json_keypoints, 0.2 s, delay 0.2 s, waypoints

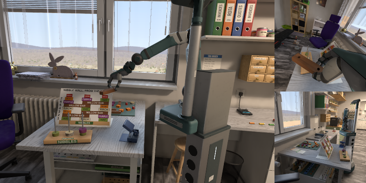R 321 426 1103, -18 35 -92, 89 46 0, 25, tips 16 25 125, 24 66 125, 7 64 125. Base. Camera -644 910 1341, 80 -55 -23, -56 -83 4
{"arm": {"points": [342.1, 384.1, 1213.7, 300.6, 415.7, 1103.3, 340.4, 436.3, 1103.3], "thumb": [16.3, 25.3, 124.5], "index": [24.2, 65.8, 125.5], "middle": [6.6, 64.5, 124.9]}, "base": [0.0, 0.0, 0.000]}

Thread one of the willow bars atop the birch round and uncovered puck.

{"arm": {"points": [281.8, 468.5, 1186.8, 240.3, 497.0, 1076.8, 264.4, 515.7, 1076.8], "thumb": [17.9, 43.2, 119.6], "index": [22.8, 56.0, 123.1], "middle": [5.8, 57.2, 122.2]}}
